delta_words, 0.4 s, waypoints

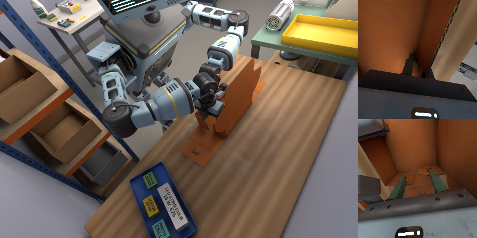R 0 693 502, 4 100 -1, 78 -4 -62, 61. L 15 762 642, -1 100 -1, -78 0 63, 20. Base. Camera 776, -16 78 60, 98 20 0

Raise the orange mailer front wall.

R left 1 down 15 near 2 tipaway 1 tipleft 2 open 1 L right 4 up 57 ccw 1 close 1 B500500500
